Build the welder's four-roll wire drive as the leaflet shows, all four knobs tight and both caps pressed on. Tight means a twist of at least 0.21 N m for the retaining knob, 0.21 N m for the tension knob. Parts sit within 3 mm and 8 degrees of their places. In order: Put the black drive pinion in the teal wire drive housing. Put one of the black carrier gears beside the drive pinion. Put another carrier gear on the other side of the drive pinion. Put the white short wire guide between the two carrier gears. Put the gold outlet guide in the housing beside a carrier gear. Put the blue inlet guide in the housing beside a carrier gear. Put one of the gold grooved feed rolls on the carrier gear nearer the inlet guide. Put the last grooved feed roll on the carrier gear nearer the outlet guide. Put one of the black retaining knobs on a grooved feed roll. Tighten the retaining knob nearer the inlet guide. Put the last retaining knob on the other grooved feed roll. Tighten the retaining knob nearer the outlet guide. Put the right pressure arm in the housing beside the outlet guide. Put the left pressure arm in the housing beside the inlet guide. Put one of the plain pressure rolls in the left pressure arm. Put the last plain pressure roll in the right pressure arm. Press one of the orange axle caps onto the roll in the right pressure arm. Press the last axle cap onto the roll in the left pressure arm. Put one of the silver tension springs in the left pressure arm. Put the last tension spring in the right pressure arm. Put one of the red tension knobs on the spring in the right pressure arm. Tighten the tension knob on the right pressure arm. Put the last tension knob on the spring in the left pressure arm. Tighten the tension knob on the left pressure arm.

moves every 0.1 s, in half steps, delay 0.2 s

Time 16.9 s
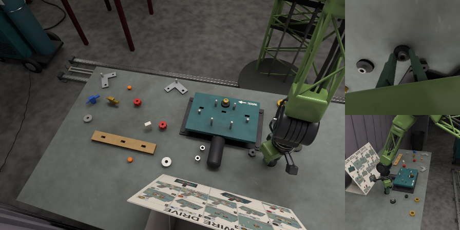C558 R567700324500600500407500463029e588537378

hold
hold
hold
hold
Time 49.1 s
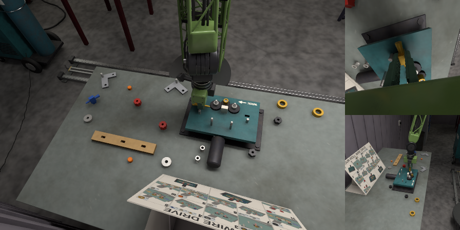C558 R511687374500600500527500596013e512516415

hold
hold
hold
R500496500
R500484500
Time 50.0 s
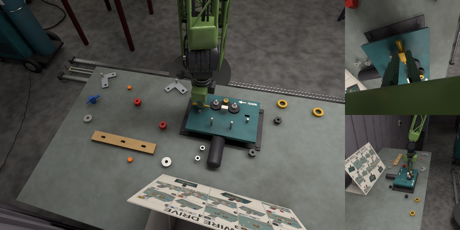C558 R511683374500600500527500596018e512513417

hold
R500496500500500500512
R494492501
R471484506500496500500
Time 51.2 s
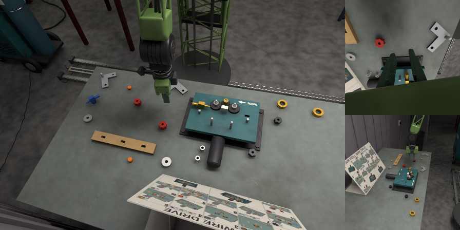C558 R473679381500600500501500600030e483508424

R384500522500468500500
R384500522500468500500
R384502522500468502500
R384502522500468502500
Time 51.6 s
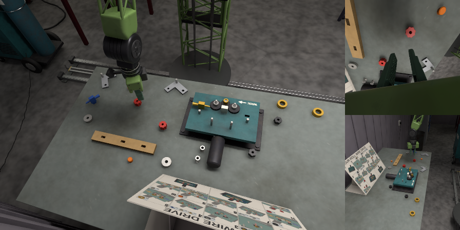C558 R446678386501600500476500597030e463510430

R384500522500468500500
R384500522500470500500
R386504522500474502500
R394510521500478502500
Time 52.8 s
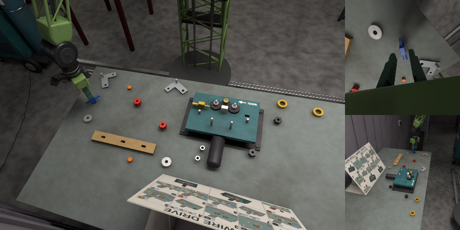C558 R395688396500600500439500579030e427523440

R502512500
R504526503
R502536502
R500538500
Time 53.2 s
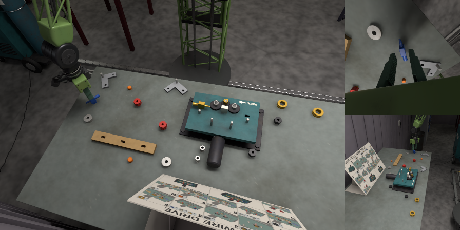C558 R395691396500600500439500579030e427525439

R500530500
R500520500
hold
R500502500
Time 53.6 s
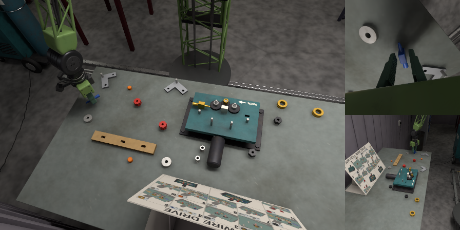C558 R395697396500600500439500579030e425530436

hold
hold
R500500500500498500476
hold
hold
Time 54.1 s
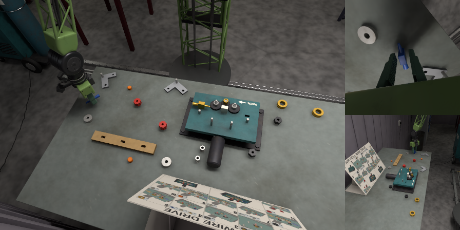C558 R395698396500600500439500579030e425530436

hold
hold
hold
hold
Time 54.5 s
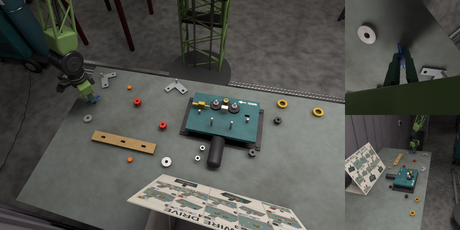C558 R395698396500600500439500579013e425530436

hold
R502472500500510500500
R505442497502520500500
R515412492502538500500
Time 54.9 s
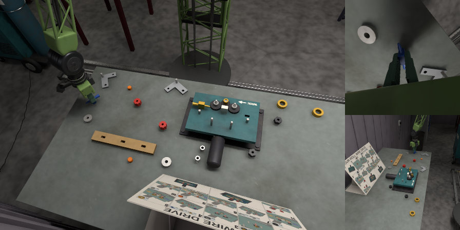C558 R395695396500600500441500581013e426528437

R527398484500554500500
R546406476500562500500
R561424468500568500500
R570450461500568500500
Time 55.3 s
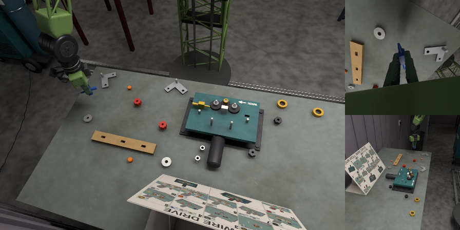C558 R402675393500600500475500597013e436513442

R576470460500566500500
R581486457500566498500
R585496453500566498500
R587498454500564500500
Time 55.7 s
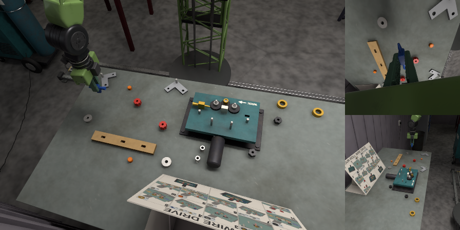C558 R418667384500600500527500596013e449507439

R592500452500558500500
R592502452500552500500
R572500462500536500500
R548500474500518500500
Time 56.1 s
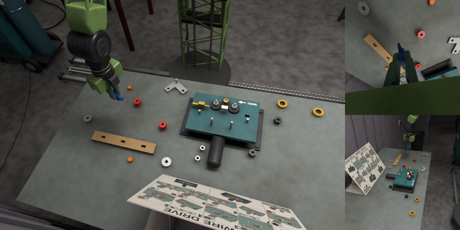C558 R439667374500600501567500575013e463507432

R522500487498508500500
hold
hold
hold
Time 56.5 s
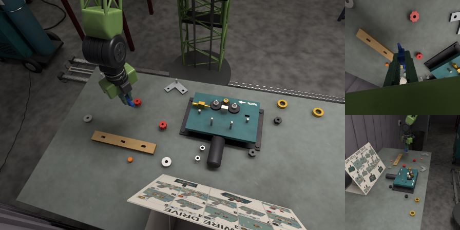C558 R445667370500600500573500568013e468507430

R500500500
B500500503
B500499512
B500497525
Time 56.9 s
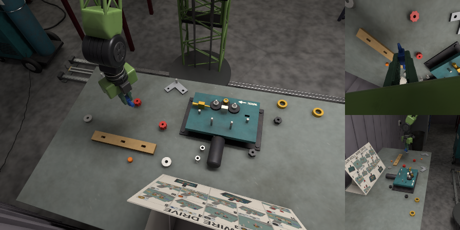C558 R446667370500600500573500569013e468507430

B500495539
B501493550
B500492560
B499492567
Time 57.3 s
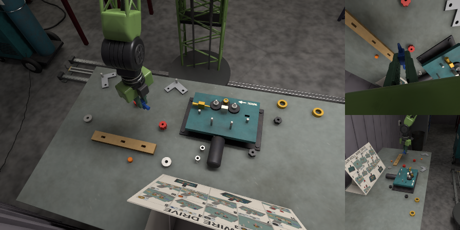C558 R467667363500600500565500576013e482507425

R502498502500500500500 B500491570
B499491571
B498491569
B497492565
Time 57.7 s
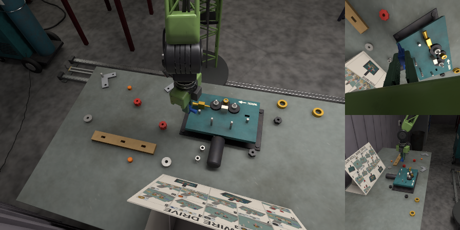C558 R509667358500600500547500588013e511508422

B497493557
B498494547
B499496536
B499497523
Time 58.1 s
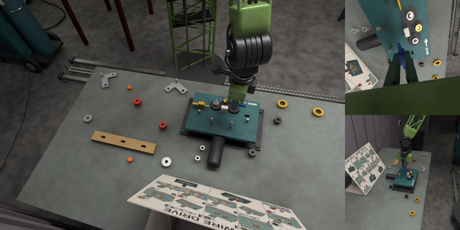C558 R544667362499600500530500595013e535507425

hold
hold
hold
hold
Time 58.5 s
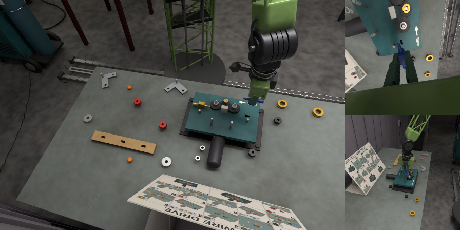C558 R552667363500600500526500596013e540507426

R500498500
hold
hold
hold
R500522500
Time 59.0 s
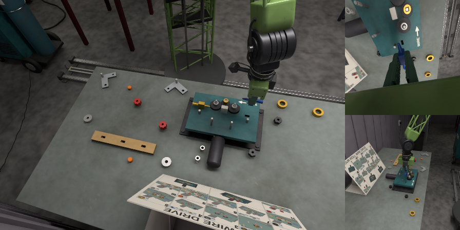C558 R552667363500600500526500596013e540507426

R500546500
R500558498
R500554500
R500540500
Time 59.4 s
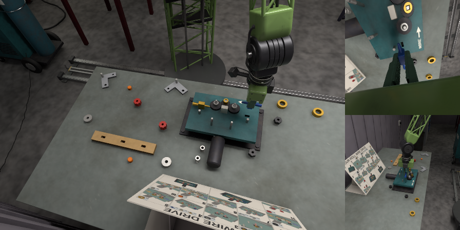C558 R552675363500600500526500596013e540513422

R498526500
R500510500
R500502500
hold
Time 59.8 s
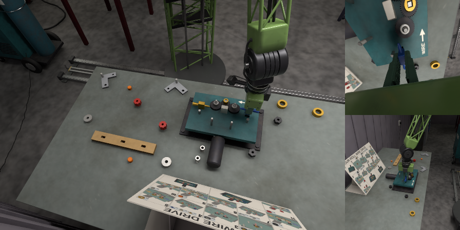C558 R552681363500600500526500596013e541518419

hold
R500506500
R500514500
R500514498
R500512500
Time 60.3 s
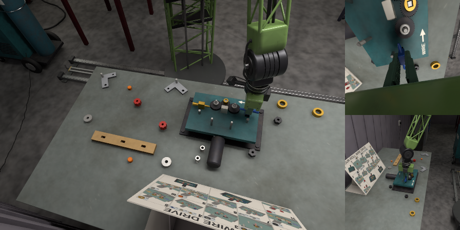C558 R552683363500600500526500596013e541519418

R502516500
R502520500
R500514500
hold
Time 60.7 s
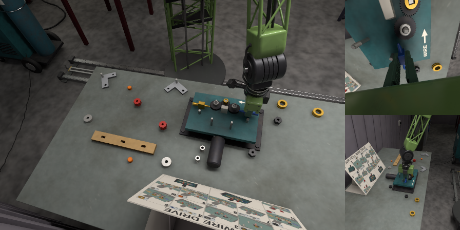C558 R552687363500600500526500596013e542521416

hold
hold
R500500500500500500510
R500500500500500500505
hold
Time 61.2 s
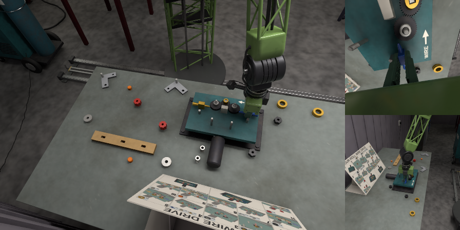C558 R552687363500600500526500596013e542522416

hold
hold
hold
R500496500
R500482500
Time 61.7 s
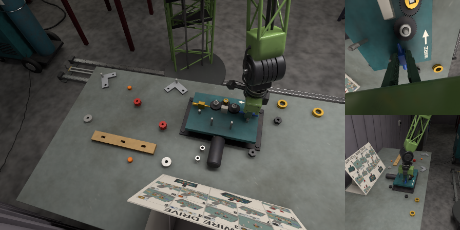C558 R552687363500600500526500596018e542522416

R500470500
R500478500
hold
hold
